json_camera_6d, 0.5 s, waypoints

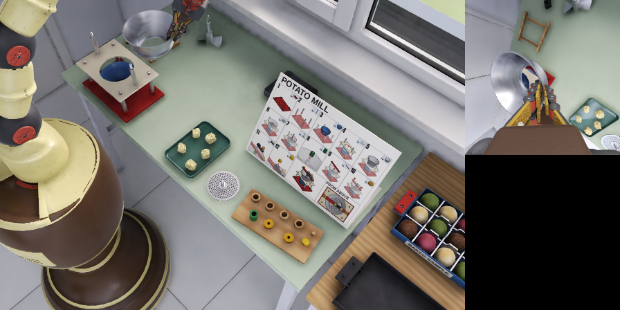R -187 -384 1401, -43 39 82, 87 41 27, 5. Base. Camera 1254, 0 -53 -85
{"arm": {"position": [-0.187, -0.384, 1.401], "rotation": [0.231, -0.827, 0.513, 0.871, 0.410, 0.269], "gripper": 0.005}, "base": [0.000, 0.000, 0.000]}

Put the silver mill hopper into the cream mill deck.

{"arm": {"position": [-0.297, -0.390, 1.393], "rotation": [0.112, -0.843, 0.526, 0.883, 0.327, 0.336], "gripper": 0.000}, "base": [0.000, 0.001, 0.000]}
